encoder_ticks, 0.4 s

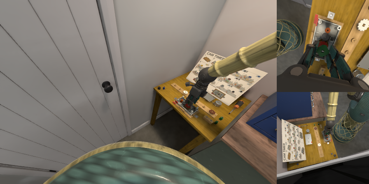R joints 148 22 6 123 -43 -33 -10, 610 -290 885, 0 -1 -100, 66 -75 1, 36. Torso joints 564. Camera 130 13 1414, 69 12 -72, 17 -98 0
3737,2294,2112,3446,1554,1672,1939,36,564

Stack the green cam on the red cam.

3704,2280,2102,3446,1542,1712,1950,30,564
